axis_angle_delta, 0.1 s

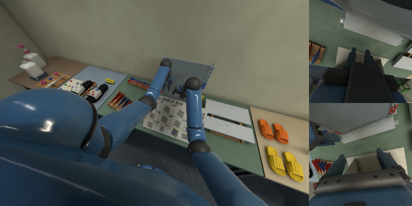R 627 112 252, 38 25 -89, 7 -97 -25, 94. L 699 249 194, 2 -10 -99, 29 -95 10, 28. Base. Camera 97 37 806, 54 29 -79, 48 -88 0

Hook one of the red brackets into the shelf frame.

right position: -0.2 0.1 0.1; rotation: 0.27 0.20 0.94 0.3
left position: -0.2 1.7 -0.6; rotation: -0.32 0.02 0.95 9.0
base: 0.0 0.0 0.0
